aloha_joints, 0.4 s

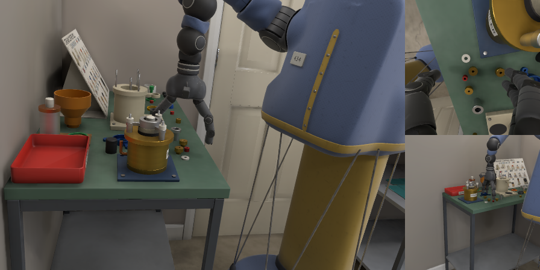R joints 125 24 -126 134 -54 10 -135, 536 -81 63, -1 0 -100, 84 -54 0, 140, tips 0 -82 177, 15 80 178, -15 80 178. Torso joints 625. Camera 1015 742 400, -53 -78 -33, -85 52 13
[2.176, 0.419, -2.204, 2.334, -0.951, 0.171, -2.353, 0.92, 0.000, -0.082, 0.177, 0.015, 0.080, 0.178, -0.015, 0.080, 0.178, 0.625]

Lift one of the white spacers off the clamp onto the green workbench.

[2.226, 0.429, -2.187, 2.337, -0.956, 0.230, -2.351, 0.75, 0.000, -0.072, 0.177, 0.015, 0.063, 0.178, -0.015, 0.063, 0.178, 0.624]
